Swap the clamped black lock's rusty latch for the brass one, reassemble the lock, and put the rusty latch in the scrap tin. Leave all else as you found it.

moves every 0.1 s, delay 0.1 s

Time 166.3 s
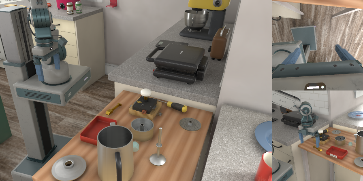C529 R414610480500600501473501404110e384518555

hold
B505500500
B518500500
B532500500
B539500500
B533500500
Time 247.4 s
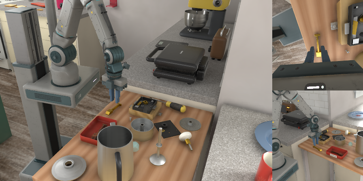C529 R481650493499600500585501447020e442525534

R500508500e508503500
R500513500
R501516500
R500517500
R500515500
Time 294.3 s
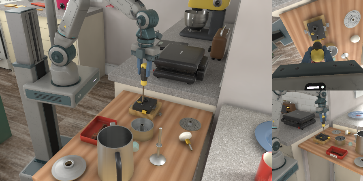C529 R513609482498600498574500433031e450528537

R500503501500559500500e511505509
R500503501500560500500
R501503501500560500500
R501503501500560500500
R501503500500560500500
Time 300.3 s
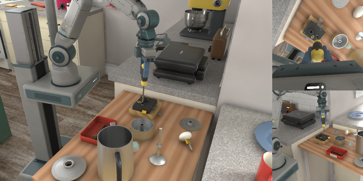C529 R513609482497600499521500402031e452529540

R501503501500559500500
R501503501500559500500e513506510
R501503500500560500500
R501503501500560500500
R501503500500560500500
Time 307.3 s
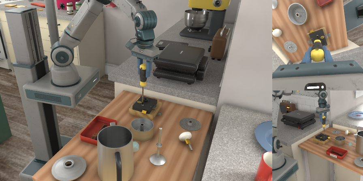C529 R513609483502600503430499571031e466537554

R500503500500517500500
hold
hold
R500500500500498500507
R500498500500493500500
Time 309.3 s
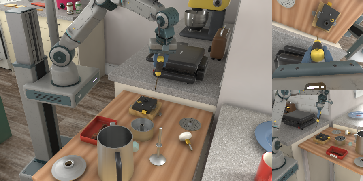C529 R532604500493595530401498483032e473542542

R517513517510458505500
R511525511507467505500
R505536505505477503500e520526500
R503540499502486501500
R506539495499492498500
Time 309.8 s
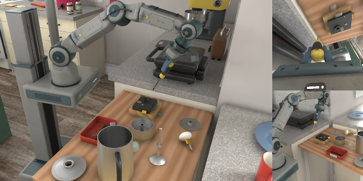C529 R540614507465589530434499425032e486559536

R513537489496496495500
R520534483493498492500
R526540478491500490500
R526549478490500489500
R523552482490500488500
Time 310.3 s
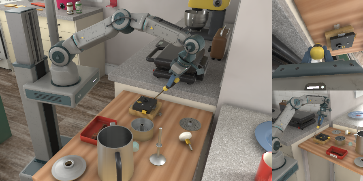C529 R549635500473594520440500420032e493570534

R520548485490500487500
R514545489491501489500
R510538492492501490500e504503513
R506525496494500493500
R503513499
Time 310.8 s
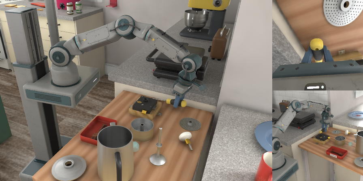C529 R557657494489599508440500420032e495574537

R501504500
hold
hold
hold
R500501500499500499511
hold
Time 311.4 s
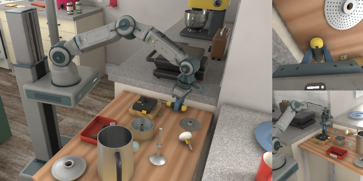C529 R558658494490599507440499420032e495574538

hold
hold
hold
hold
R500495500
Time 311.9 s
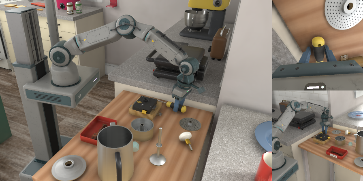C529 R558659494491599506440499420043e495574538

R500489500
R500481500
R500476499
R500475496501495500500
R498479490501487501500
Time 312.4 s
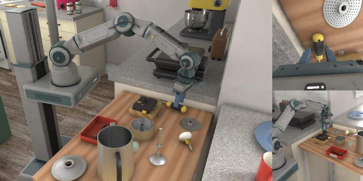C529 R558650494491599506441499420043e494571538

R496487481502473504500
R495492472503460507500
R493496463502451509500
R493497459501447509500
R493497459499446509500
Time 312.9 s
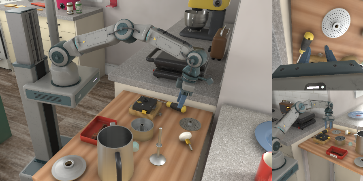C529 R555645478477597497509499400043e494578525

R494497458498446509500
R496497458496445508500e500499501
R497496457494445507500
R499496458492444505500
R499496458491445504500
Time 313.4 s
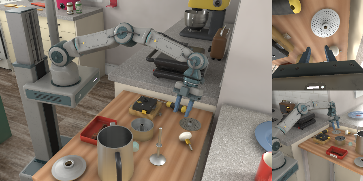C529 R554643458478593470582501443043e494579523

R500496460491447502500
R502496464491450501500
R502496473493461499500
R501497483495475499500
R501499492498488499500
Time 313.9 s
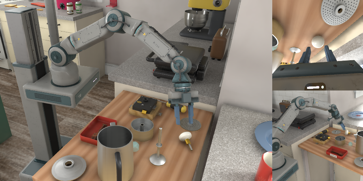C529 R554641440511587451597501524043e484562521

hold
R501500500500499499500
hold
hold
R499502500500500500525
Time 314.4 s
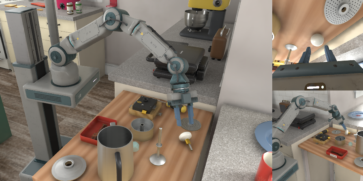C529 R555641439514586451596500528043e483561520

R499504499
R500506499
R501508498
R501511497
R501515496
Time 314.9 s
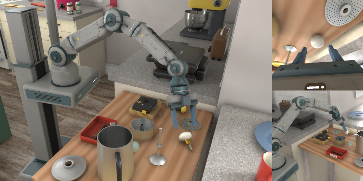C529 R555644439514586451596501529068e484562519

R501519494
R502522493
R502520492
R502517494
R501511495
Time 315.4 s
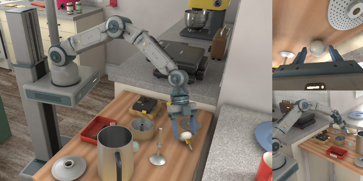C529 R556655435514586451596501529068e487569516

R501507497
hold
hold
hold
R499500500500500500460
R500500500500500501460
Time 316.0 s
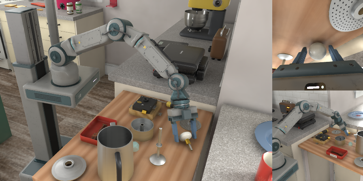C529 R556657434514586451596501529068e487571515

R500500500500500501460
R500500500500500500490
R500500500500500499490
R500500500500500500490
hold
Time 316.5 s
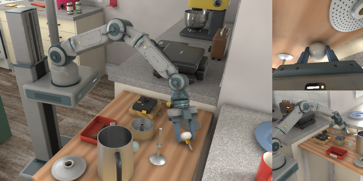C529 R556657434514586451596501529049e487571515

hold
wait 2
R500497500
R500493500
R499485501501501500500
R498477503502501500500e495489503
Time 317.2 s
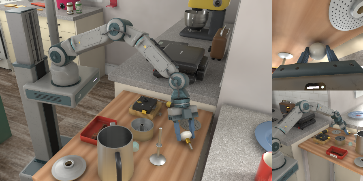C529 R556655434513586451596501529049e487571515

R495467507505503501500e492485503
R491462513509507502500
R484463523515511503500
R477470534521515503500
R471479545526518502500
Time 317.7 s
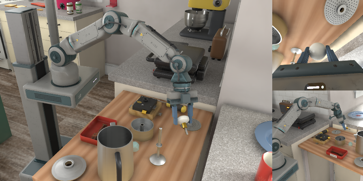C529 R551639442506594465599500517049e482563515

R467487552529521501500
R466491555531522499500
R466491556532522497500
R467491556532522495500e468471498
R469490555531522492500e465470501
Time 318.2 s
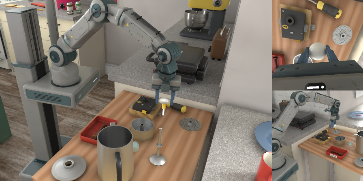C529 R534633468503599515598500480049e470550513

R471489554530522490500
R472489550527521489500
R477494541522517489500
R484500529515512491500
R492504515509506495500
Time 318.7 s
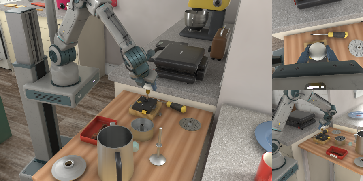C529 R520629492531580551586500448049e452536514

R497505506
R499504502501501500500
hold
hold
hold
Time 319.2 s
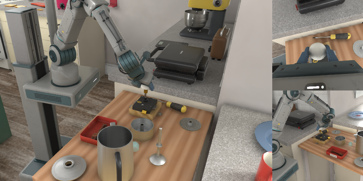C529 R518630495535576554583501445049e449535514

R500502499
R500505499
R500509499
R500511500
R500511500
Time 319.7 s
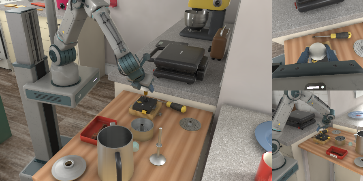C529 R519633494535576554584500445049e450536513

R500511500
R500510500
R499509500
R499507500
R500505500
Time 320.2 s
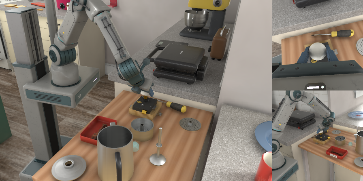C529 R519639494535576554583500445049e452538511

R500502500500499500500
hold
hold
R500501500500500500520
hold
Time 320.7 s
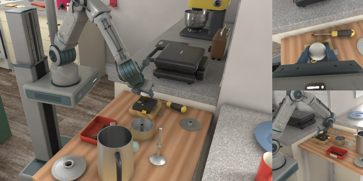C529 R519639494535576555584500446049e452538510

hold
hold
hold
hold
hold
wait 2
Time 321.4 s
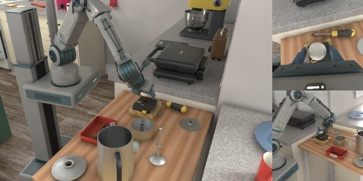C529 R519639494535576555584500446069e452538510

R499497498
R497492496
R494486493
R492480492499500500500
R489476496497500502500
R486474502494500504500
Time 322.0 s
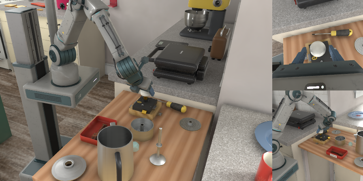C529 R517634492535576554584500446069e450536511

R483472512491500507500
R482471520489500508500
R481471523488499509500
R482473521488499508500
R486479516491500507500
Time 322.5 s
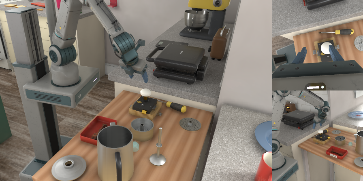C529 R508620498526587541584500446069e438525527

R491486511494500505500
R496494505
R499498501
hold
hold
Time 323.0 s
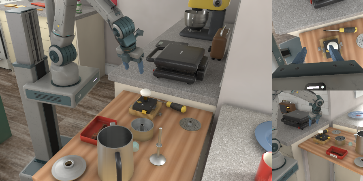C529 R503613503520593532584501446069e431522535

hold
hold
hold
hold
hold
